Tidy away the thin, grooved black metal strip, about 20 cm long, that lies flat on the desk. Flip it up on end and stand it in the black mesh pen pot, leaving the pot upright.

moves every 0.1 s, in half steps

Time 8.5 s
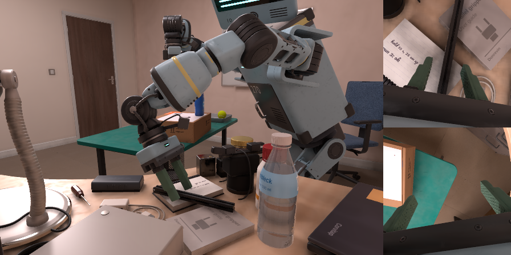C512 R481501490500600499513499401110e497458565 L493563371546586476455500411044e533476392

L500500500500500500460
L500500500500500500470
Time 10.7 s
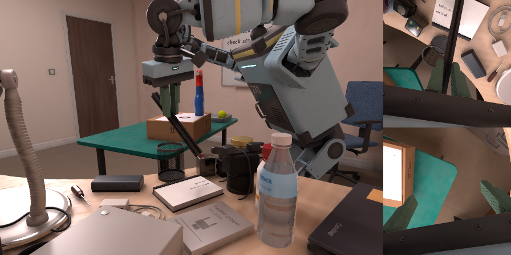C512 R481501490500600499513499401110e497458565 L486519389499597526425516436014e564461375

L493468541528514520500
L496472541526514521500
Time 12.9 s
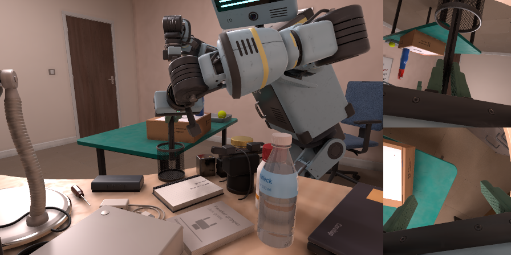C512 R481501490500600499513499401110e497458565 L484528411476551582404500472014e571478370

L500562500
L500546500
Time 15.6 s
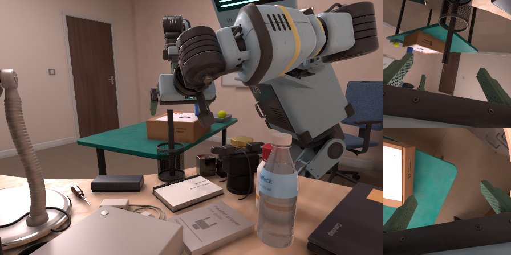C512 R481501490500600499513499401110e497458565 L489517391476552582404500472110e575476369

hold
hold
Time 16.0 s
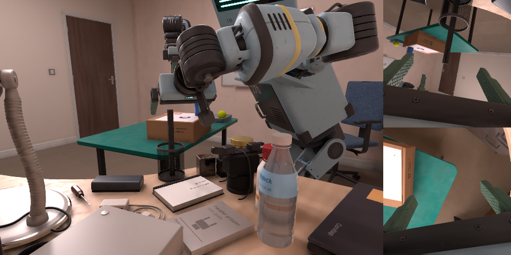C512 R481501490500600499513499401110e497458565 L489517392476552582404500472110e575476369

hold
hold
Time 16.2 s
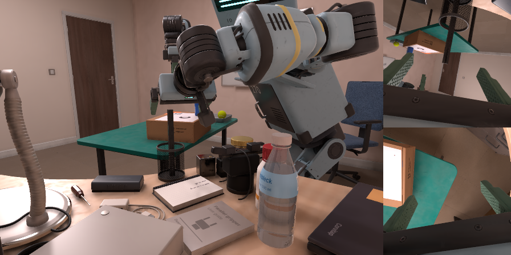C512 R481501490500600499513499401110e497458565 L489517392476552582404500472110e575476369

hold
hold
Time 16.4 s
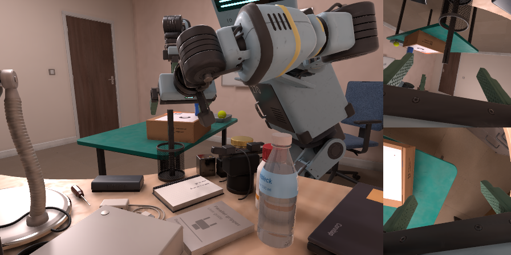C512 R481501490500600499513499401110e497458565 L489517392476552582404500472110e575476369

done
